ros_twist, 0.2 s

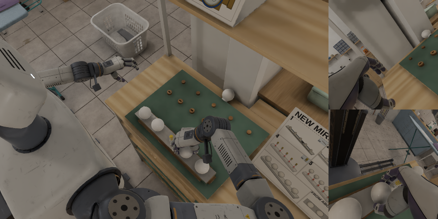R 371 -79 80, 0 -1 -100, -61 79 -1, 46, tips 15 16 124, 24 77 125, 6 77 125, -10 41 57, -22 41 52. L 437 352 136, 45 -10 -88, -86 20 -47, 71, tips 15 -4 124, 23 -90 125, 6 -90 125, -10 -40 66, -21 -39 60. Base. Camera 135 -373 1022, 27 45 -85, 74 -67 -12

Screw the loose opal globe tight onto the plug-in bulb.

right_twist: {linear: {x: 0.000, y: -0.001, z: 0.000}, angular: {x: -0.02, y: -0.04, z: -1.96}}
right_gripper: {position: 0.031}
right_thumb: {thumb_x: 0.000, thumb_y: 0.000, thumb_z: 0.000}
right_index: {index_x: 0.000, index_y: 0.000, index_z: 0.000}
right_middle: {middle_x: 0.000, middle_y: 0.000, middle_z: 0.000}
right_ring: {ring_x: 0.002, ring_y: 0.008, ring_z: -0.004}
right_little: {little_x: -0.002, little_y: 0.005, little_z: -0.003}
left_twist: {linear: {x: 0.000, y: 0.000, z: 0.000}, angular: {x: 0.00, y: 0.00, z: 0.00}}
left_gripper: {position: 0.071}
left_thumb: {thumb_x: 0.000, thumb_y: 0.000, thumb_z: 0.000}
left_index: {index_x: 0.000, index_y: 0.000, index_z: 0.000}
left_middle: {middle_x: 0.000, middle_y: 0.000, middle_z: 0.000}
left_ring: {ring_x: 0.000, ring_y: 0.000, ring_z: 0.000}
left_little: {little_x: 0.000, little_y: 0.000, little_z: 0.000}
cmd_vel: {linear: {x: 0.000, y: 0.000}, angular: {z: 0.00}}
